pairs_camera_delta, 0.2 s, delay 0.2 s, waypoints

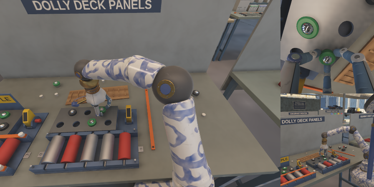R -196 82 658, 2 67 74, -10 -74 67, 35, tips 0 -25 146, 21 12 146, -23 13 146. Base. Camera 1418, 0 -73 -69

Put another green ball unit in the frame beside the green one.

rotation rx=+0.9 ry=+0.1 rz=-0.1 grip=+6 thumb thumb_x=+0 thumb_y=-4 thumb_z=+0 index index_x=+3 index_y=+2 index_z=+0 middle middle_x=-2 middle_y=+1 middle_z=+0
